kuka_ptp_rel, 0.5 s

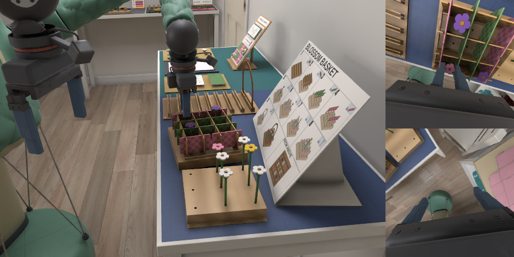R joints -21 131 29 114 126 -77 38, 645 -362 266, 0 0 -100, 0 -100 0, 110. L joints 119 30 -118 106 111 -72 94, 731 55 106, 0 0 -100, 45 -89 0, 22. Torso joints 487. Camera 985 -756 516, -24 84 -48, 96 26 -3

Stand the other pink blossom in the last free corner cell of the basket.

L: PTP_REL {A1 0.48, A2 0.15, A3 0.54, A4 -0.19, A5 0.57, A6 -0.80, A7 -0.25}
L: GRIP(36.4)
